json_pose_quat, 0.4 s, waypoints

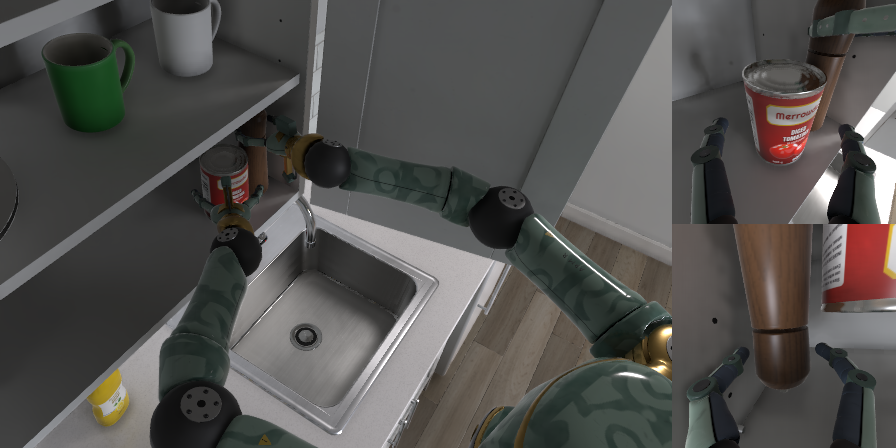R 662 10 140, 97 12 -21, -12 99 0, 53, tips 0 -33 96, 0 30 97. L 606 91 82, 88 -40 -26, -41 -91 0, 83, tips 0 50 96, 0 -49 97. Camera 14 389 697, 52 -47 -71, -59 -80 9
{"right": {"position": [0.662, 0.010, 0.140], "rotation": [0.629, -0.047, 0.775, 0.037], "gripper": 0.053, "thumb": [0.000, -0.033, 0.096], "index": [0.000, 0.030, 0.097]}, "left": {"position": [0.606, 0.091, 0.082], "rotation": [0.130, 0.775, -0.167, 0.595], "gripper": 0.083, "thumb": [0.000, 0.050, 0.096], "index": [0.000, -0.049, 0.097]}}

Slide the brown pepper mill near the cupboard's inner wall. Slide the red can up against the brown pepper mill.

{"right": {"position": [0.605, 0.003, 0.141], "gripper": 0.059, "thumb": [0.000, -0.036, 0.096], "index": [0.000, 0.035, 0.097]}, "left": {"position": [0.555, 0.114, 0.087]}}
